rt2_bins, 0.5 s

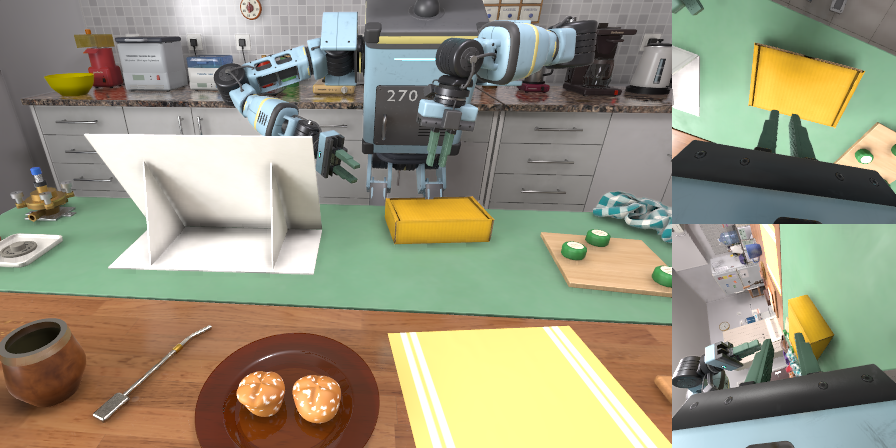R 458 -192 118, 72 65 -24, -18 -15 -97, 30. L 545 -8 179, 2 -11 -99, -11 99 -11, 16. Base. Camera 1402 -169 442, -89 -6 -44, -7 100 0

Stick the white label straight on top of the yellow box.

0 118 68 127 127 127 127 185 128 128 128 128 128 128 217 128 128 128
